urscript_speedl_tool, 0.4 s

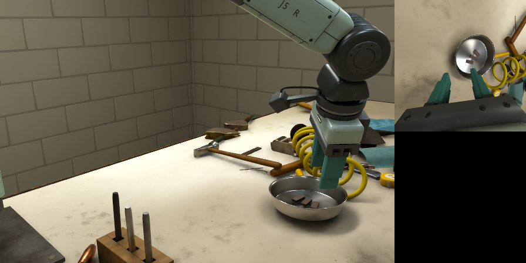R 209 243 574, 1 94 34, 1 -34 94, 44. Camera 1264, -1 28 96, 100 3 0

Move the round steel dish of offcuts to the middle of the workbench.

speedl(in_tool([0.000, 0.001, -0.004, 0.00, 0.00, 0.00]), a=5)
rq_move(134)
